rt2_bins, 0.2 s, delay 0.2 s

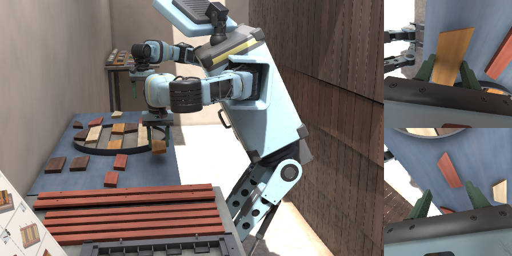R 420 -328 135, 0 0 -100, 96 -26 0, 70. L 362 209 63, 0 0 -100, 100 0 0, 51. Base. Camera 378 1873 583, -8 -96 -27, -100 9 -2

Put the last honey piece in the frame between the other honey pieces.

0 128 128 128 128 128 128 93 155 89 127 128 128 128 156 128 128 128
